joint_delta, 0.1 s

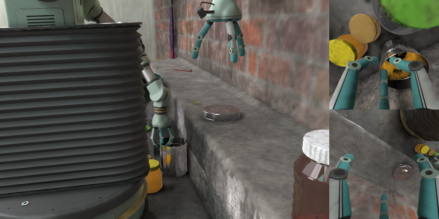R joints 91 36 -88 101 -126 113 118, 499 -166 639, 0 0 -100, 0 100 0, 142, tips 0 -82 147, 71 41 147, -71 41 147. L joints 48 40 -111 66 80 -40 -38, 383 345 177, 0 -1 -100, 3 100 -1, 29, tips 0 23 147, 20 -11 147, -20 -11 147. Torso joints 24. Camera 204 -1018 742, 14 95 -28, 99 -15 -4

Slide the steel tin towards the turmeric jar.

L477472509435530521447495t500495500i497502500m503502500
